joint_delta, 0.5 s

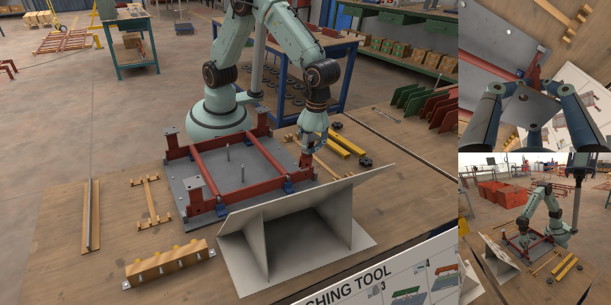R joints -13 23 94 -2 56 14, 491 114 161, -1 0 -100, 100 1 -1, 3, tips 0 -15 146, 6 3 144, -5 3 144. Torso joints 279. Base. Camera 1073 -369 676, -76 27 -58, 36 93 -4

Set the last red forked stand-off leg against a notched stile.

R496512496500499500509t500523485i485488489m517481483
